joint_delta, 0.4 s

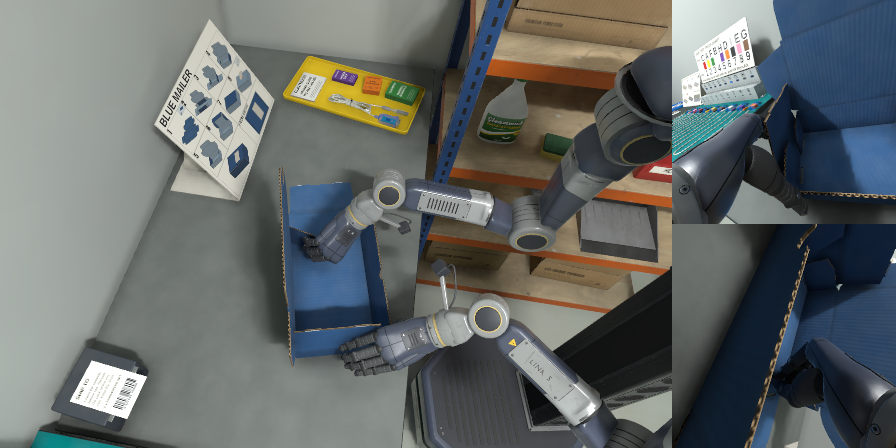R joints 8 13 4 81 29 -56 -104, 570 -240 825, 57 -34 -75, 38 92 -13, 0, tips 10 38 124, 20 50 125, 3 49 123, -13 48 121, -27 48 109. L joints -31 3 -17 95 -51 -65 89, 468 -5 881, 45 -20 -87, -83 -44 -33, 96, tips 13 16 121, 21 -105 125, 4 -106 125, -13 -107 122, -28 -104 102. Torso joints 635. Base. Camera 549 269 1760, -2 -52 -85, -100 3 1

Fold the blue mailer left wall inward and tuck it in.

R501503501481503500495500t509536482i499480490m502493497r501497498l500500500 L487539485433419482520494t503493503i502499500m500500500l500500501 B500500500
